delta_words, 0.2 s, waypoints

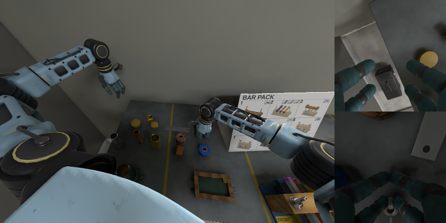R 178 558 305, 0 100 0, -15 0 99, 0, tips 18 -8 130, 19 5 130, -19 9 131, -19 -8 132. L -277 400 472, 0 100 0, 88 0 -48, 38, tips 19 27 131, 19 -26 131, -19 -27 131, -19 27 132. Base. Head 29 50. Camera 580, 0 76 64, 100 0 0

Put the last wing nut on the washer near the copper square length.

R left 4 near 1 tipaway 0t500501500i500498499m500495498r500505498 L right 0 tipaway 0 open 1t500500500i500500500m500500500r500500500 B500500500
